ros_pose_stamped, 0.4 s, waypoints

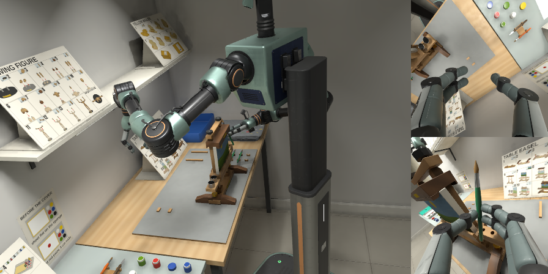R 392 -116 234, 45 87 -18, 80 -49 -36, 4, tips 0 -11 145, 12 10 146, -12 10 146. L 409 434 417, 0 0 -100, 35 94 1, 41, tips 0 29 145, 12 -29 147, -12 -28 146. Base. Camera -661 1116 992, 64 -64 -42, -74 -65 -15
right_pose: {position: {x: 0.3919, y: -0.1159, z: 0.2337}, orientation: {x: -0.718, y: -0.272, z: -0.477, w: 0.428}}
right_gripper: {position: 0.0039}
right_thumb: {thumb_x: 0.0000, thumb_y: -0.0106, thumb_z: 0.1446}
right_index: {index_x: 0.0115, index_y: 0.0104, index_z: 0.1463}
right_middle: {middle_x: -0.0115, middle_y: 0.0104, middle_z: 0.1460}
left_pose: {position: {x: 0.4091, y: 0.4345, z: 0.4166}, orientation: {x: 0.176, y: 0.984, z: 0.003, w: 0.001}}
left_gripper: {position: 0.0405}
left_thumb: {thumb_x: 0.0000, thumb_y: 0.0293, thumb_z: 0.1455}
left_index: {index_x: 0.0115, index_y: -0.0287, index_z: 0.1470}
left_middle: {middle_x: -0.0115, middle_y: -0.0281, middle_z: 0.1462}
base: {forward: 0.0000, left: 0.0000, turn_left: 0.000}

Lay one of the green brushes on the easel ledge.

right_pose: {position: {x: 0.3921, y: -0.0968, z: 0.2428}, orientation: {x: -0.619, y: -0.385, z: -0.508, w: 0.458}}
right_gripper: {position: 0.0000}
right_thumb: {thumb_x: 0.0000, thumb_y: 0.0103, thumb_z: 0.1333}
right_index: {index_x: 0.0115, index_y: -0.0067, index_z: 0.1389}
right_middle: {middle_x: -0.0115, middle_y: -0.0058, middle_z: 0.1388}
left_pose: {position: {x: 0.4090, y: 0.4345, z: 0.4165}, orientation: {x: 0.176, y: 0.984, z: 0.003, w: 0.000}}
left_gripper: {position: 0.0413}
left_thumb: {thumb_x: 0.0000, thumb_y: 0.0294, thumb_z: 0.1454}
left_index: {index_x: 0.0115, index_y: -0.0290, index_z: 0.1467}
left_middle: {middle_x: -0.0115, middle_y: -0.0282, middle_z: 0.1461}
